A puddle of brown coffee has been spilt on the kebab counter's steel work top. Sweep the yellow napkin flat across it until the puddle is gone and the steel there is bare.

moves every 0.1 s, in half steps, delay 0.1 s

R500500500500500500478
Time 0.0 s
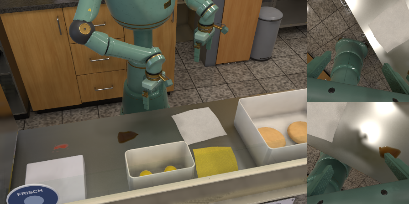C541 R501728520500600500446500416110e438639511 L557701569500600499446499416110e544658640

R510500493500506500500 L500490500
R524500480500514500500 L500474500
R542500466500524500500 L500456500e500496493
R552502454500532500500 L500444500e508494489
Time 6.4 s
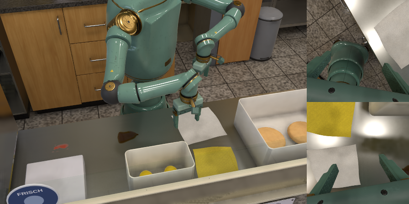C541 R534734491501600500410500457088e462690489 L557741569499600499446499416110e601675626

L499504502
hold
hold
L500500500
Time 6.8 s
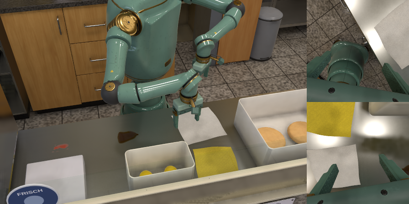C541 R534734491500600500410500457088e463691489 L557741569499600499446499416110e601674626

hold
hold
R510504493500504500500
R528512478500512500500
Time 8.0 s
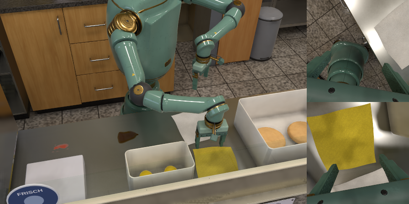C541 R558750471498600502401499490088e489697494 L557741569499600499446499416110e601674626

R536566469497510498500
R523550482
R511530491
hold
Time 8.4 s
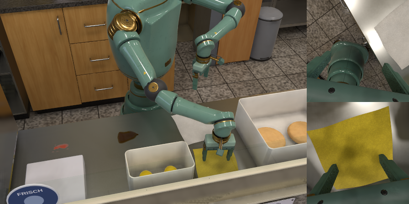C541 R565763465499600501400499496088e504698502 L557741569499600499446499416110e601674626

hold
hold
hold
R500502500
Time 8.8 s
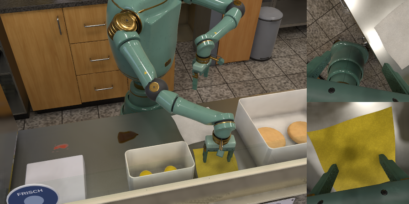C541 R565763465499600500400499496088e504698502 L557741569499600499446499416110e601674626

R500508500
R499510502
R499510502
R500510500
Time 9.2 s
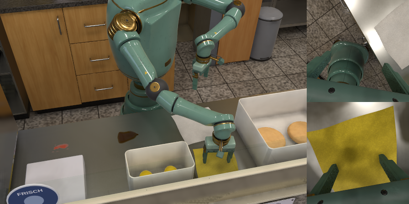C541 R565765465499600500400499495088e504698502 L557741569499600499446499416110e601674626

R500512500
R500510500
R499510502
R499498502
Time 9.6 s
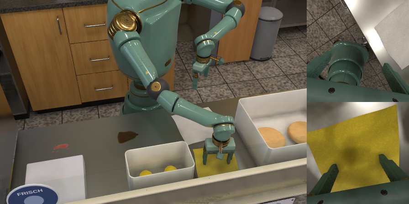C541 R566767465500600500400500496088e505699503 L557741569499600499446499416110e601674626

hold
hold
hold
hold
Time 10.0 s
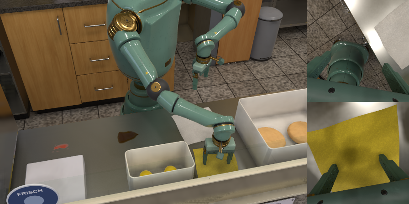C541 R565767465500600500400500495088e505699503 L557741569499600499446499416110e601674626

hold
R500502500
R499506502
R497506500
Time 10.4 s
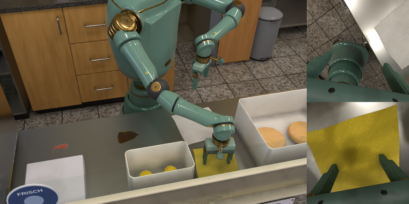C541 R566767465500600500400500496088e505699503 L557741569499600499446499416110e601674626

hold
hold
hold
hold
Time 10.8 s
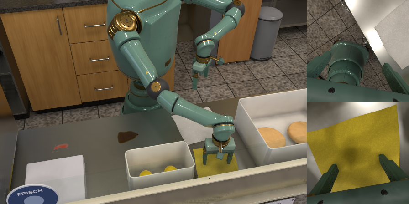C541 R566767465500600500400500496088e505699503 L557741569499600499446499416110e601674626

R497506500502500501490
R497506500502500501490
R497506500500500500490
R499506502499500502490
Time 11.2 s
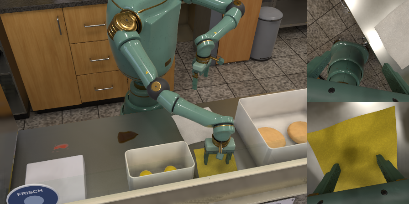C541 R566767465500600501400500496077e505698503 L557741569499600499446499416110e601674626

R499506502499500502490
R499506502500500500490
R497506500502500501490
R497506500502500501490
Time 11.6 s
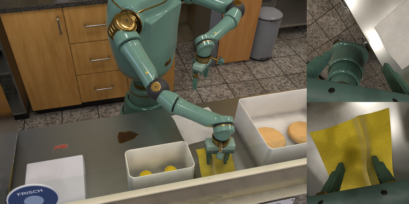C541 R566767465500600500400500496057e505699503 L557741569499600499446499416110e601674626

R497506500500500500490
R496506502500500500490
R496506502500500500490
R499506502500500500490
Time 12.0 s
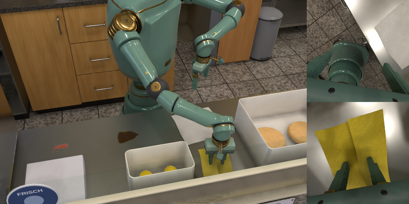C541 R565767465500600500400500496037e505699503 L557741569499600499446499416110e601674626

R499506502502500501490
R497506500500500503490
R497506500499500502490
R497506500500500500490
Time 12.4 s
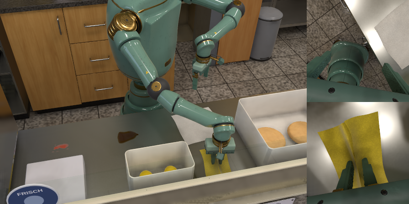C541 R566767465500600500400500496018e506698503 L557741569499600499446499416110e601674626

R497506500500500500491
hold
R497506500500500500495
hold
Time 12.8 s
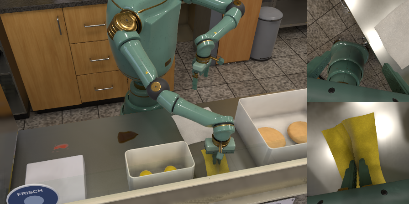C541 R566767465500600500400500496003e505699503 L557741569499600499446499416110e601674626

hold
hold
hold
hold
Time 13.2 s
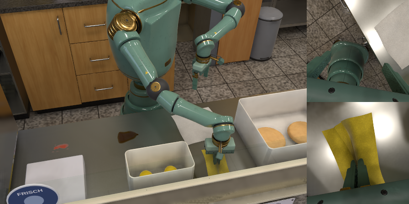C541 R566767465500600500400500496003e505699503 L557741569499600499446499416110e601674626

R496480502500498503500
R494450505500496503500
R485420514500494500500
R473408528
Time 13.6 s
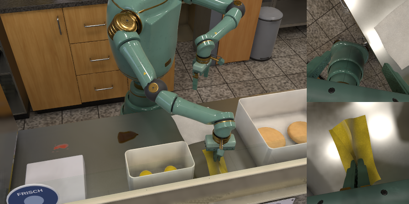C541 R564758466500600500400500494003e500698500 L557741568499600499446499416110e601674626

R455414542502494501500
R442430554502494501500
R430452563503494502500
R421470569503494502500
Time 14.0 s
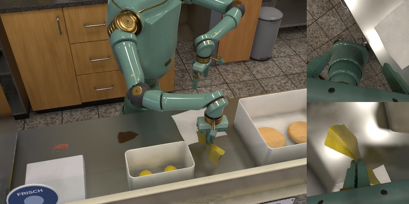C541 R554743477501600499401500490003e483698493 L557741569499600499446499416110e601674626

R416486570503494502500
R411500570503494502500
R409512566503494502500
R409520563503494502500
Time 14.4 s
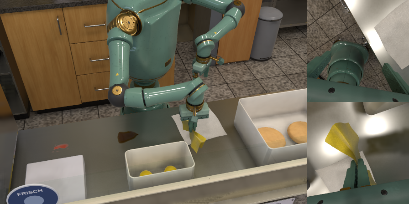C541 R536742491500600499401500486003e463695490 L557741569499600499446499416110e601674626

R409526558503492502500
R409532556502492501500
R406538549502494501500
R405542543502494501500
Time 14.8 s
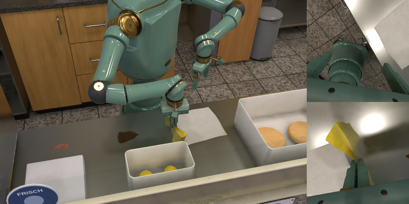C541 R520748501500600500402500481003e450691491 L557741569499600499446499416110e601674626

R407546534
R409548528500496500500
R408552518
R411552508
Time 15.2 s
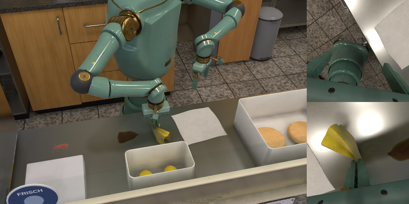C541 R500758507500600500402500478003e435681493 L557741569499600499446499416110e601674626

R430542502
R453528496
R478514497
R491504499
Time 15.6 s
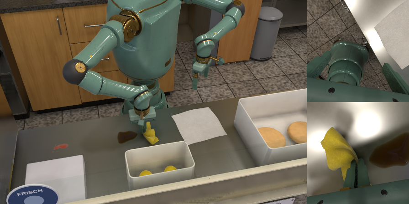C541 R487766508500600500402500478003e430670493 L557741569499600499446499416110e601674626

hold
hold
hold
hold
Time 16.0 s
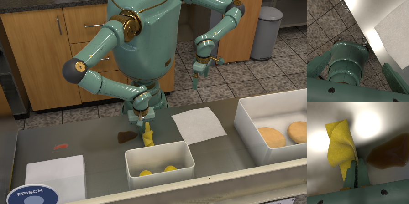C541 R487766507500600500402500478003e430669493 L557741569499600499446499416110e601674626

R494500501
R479502505
R461502507
R445502508
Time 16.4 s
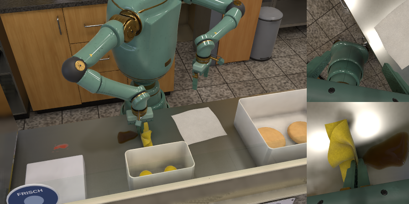C541 R484766508500600500402500478003e429667493 L557741569499600499446499416110e601674626

R435502508
R433504509
R433502509
R430502509
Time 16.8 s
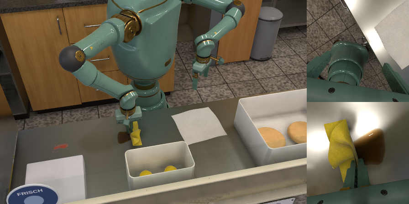C541 R471767510500600500402500479003e429656494 L557741569499600499446499416110e601674626

R430502502
R434502485
R446502466
R460502449
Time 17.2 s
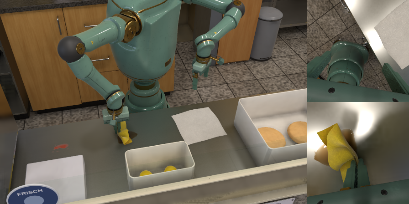C541 R458767509500600500402500479003e430647495 L557741569499600499446499416110e601674626

R480504439
R502504435
R526504440
R545504451
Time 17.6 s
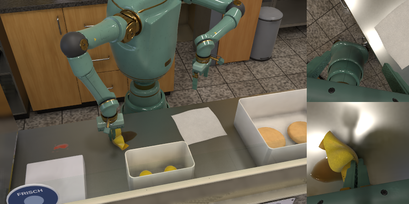C541 R455767497500600501402500479003e433643495 L557741569499600499446499416110e601674626

R559504468
R566504490
R564504514
R557504533
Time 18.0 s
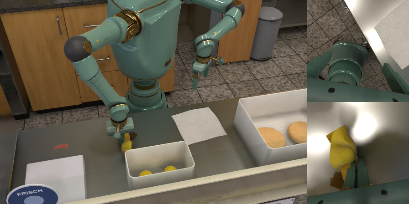C541 R466767492499600500402499479003e436645492 L557741569499600499446499416110e601674626

R544504548
R525504562
R500504566
R476504561
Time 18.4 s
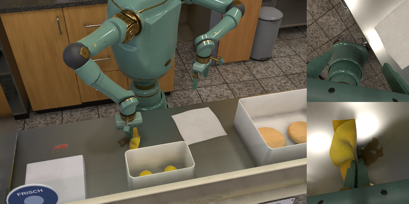C541 R473767504500600500402500478003e433652492 L557741569499600499446499416110e601674626

R458502549
R444502531
R436504511
R435502488
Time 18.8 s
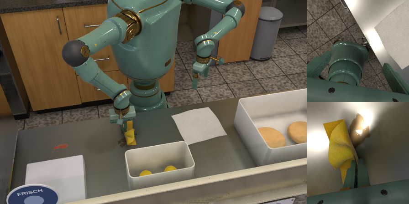C541 R465767511500600500402500479003e433649493 L557741569499600499446499416110e601674626

R442502468
R459504451
R478504441
R500504434
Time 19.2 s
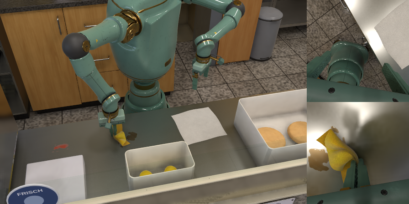C541 R454767504500600501402500479003e435643494 L557741569499600499446499416110e601674626

R521504439
R542504451
R558504470
R567504489
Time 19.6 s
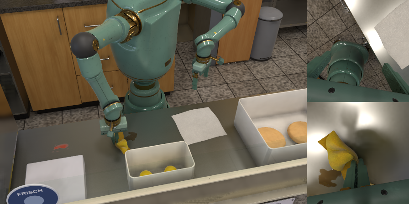C541 R461767492499600500402499479003e445641490 L557741569499600499446499416110e601674626

R566504510
R557504531
R541504549
R523502561
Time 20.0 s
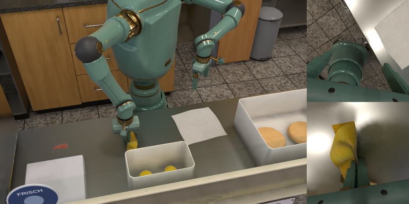C541 R472767496499600500402499479003e446644489 L557741569499600499446499416110e601674626

R503502566
R479502561
R457502550
R442502533
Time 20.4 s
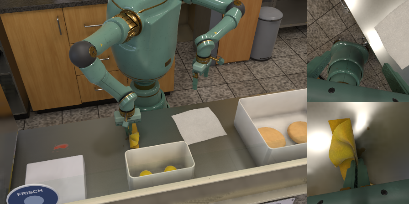C541 R471767508500600500402500479003e440649490 L557741569499600499446499416110e601674626

R435502513
R436502489
R438502473
R438502463
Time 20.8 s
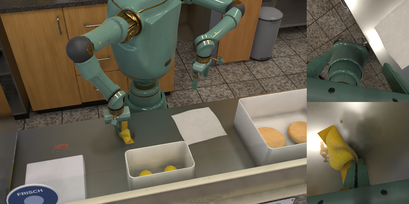C541 R459767509500600500402500479003e438645491 L557741569499600499446499416110e601674626

R439502462
R439502462
R439502462
R440502460
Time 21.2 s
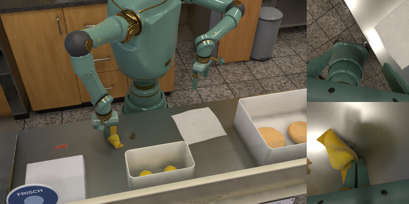C541 R447767501500600500402500479003e437641493 L557741569499600499446499416110e601674626

R443502462
R450502470
R465502477
R481502489
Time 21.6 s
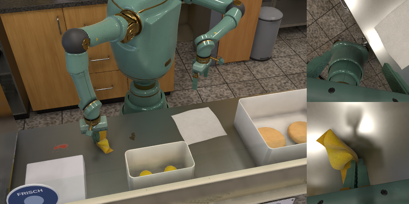C541 R436767494500600500402500479003e435639495 L557741569499600499446499416110e601674626

hold
hold
R500502500
R510504493
